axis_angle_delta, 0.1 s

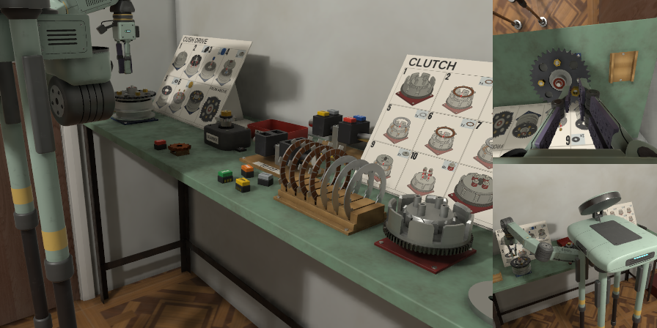R 529 479 168, 0 0 -100, 9 100 0, 13. Base. Camera -90 -1032 356, 57 76 -31, 81 -59 1

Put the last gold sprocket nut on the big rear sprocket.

position: 0.0 0.9 -1.2; rotation: 0.02 0.04 1.00 5.8; gripper: 0.0
base: 0.0 0.0 0.0
